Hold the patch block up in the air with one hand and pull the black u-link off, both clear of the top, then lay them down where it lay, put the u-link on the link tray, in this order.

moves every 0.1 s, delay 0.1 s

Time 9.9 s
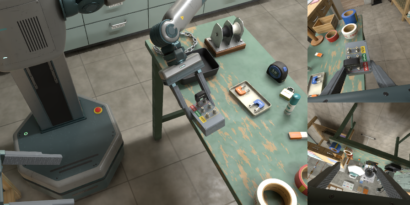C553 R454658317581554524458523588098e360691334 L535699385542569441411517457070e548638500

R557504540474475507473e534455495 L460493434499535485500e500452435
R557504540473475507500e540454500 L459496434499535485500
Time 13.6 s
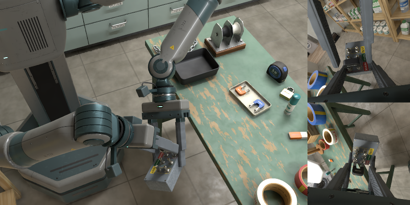C553 R506683347555580523418548530061e397672345 L509697342506559419418549530070e543609456

hold
R498498501500500499460
R498498501500500499460
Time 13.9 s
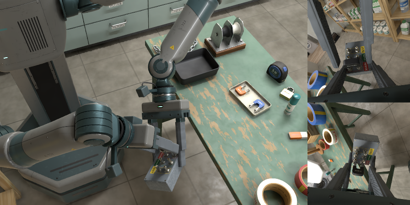C553 R506684347555580523418548530061e397672345 L509697342506559419418549530070e543609456

R498498500500500500460
R498499500500500500466
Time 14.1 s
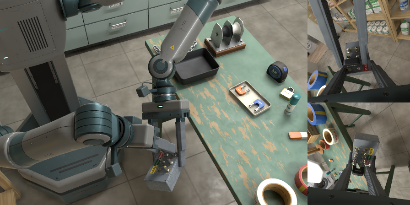C553 R506683348556580523418549530034e397673345 L509697342506559419418549530070e543609456

R498498501
R496496502
R495493503
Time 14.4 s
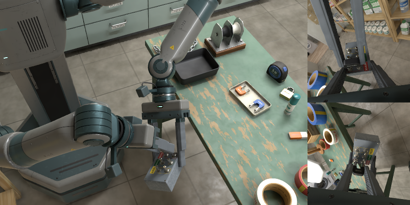C553 R506683347556580523418549530034e397673345 L509697342506559419418549530070e543609456

R494490504501500503500
R494488504503500506500
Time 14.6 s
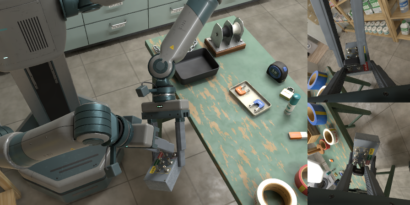C553 R506683348556580522418549530034e396673345 L509696342505559419418549530070e543609456

R495488504504500508500e511475502
R496488504504500507500e507473499
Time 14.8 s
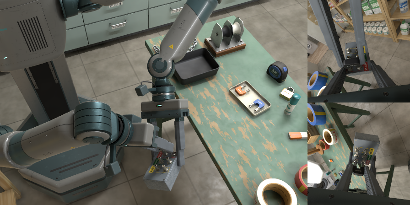C553 R506682348554581522417547530034e397671345 L508696342505558419418549530070e543609456

R495489504501500501500e495485493
R494490504498499493500e484501488
